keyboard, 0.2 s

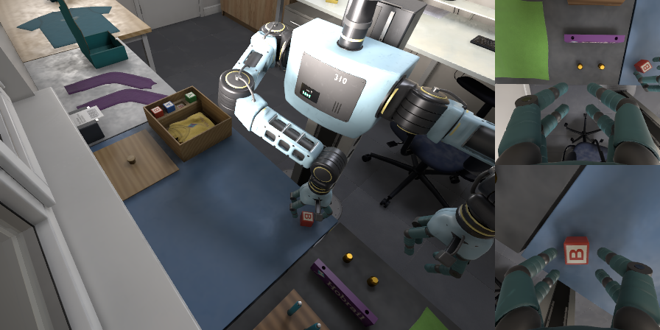R 210 680 376, 0 100 1, -99 0 13, 56, tips 19 -36 131, 19 36 131, -19 35 131, -19 -36 131. L 377 494 184, -1 100 0, -65 0 76, 26, tips 19 21 131, 19 -21 131, -19 -21 131, -19 21 131. Base. Camera 716, 3 78 63, 100 -4 0

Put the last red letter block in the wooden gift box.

R> f1
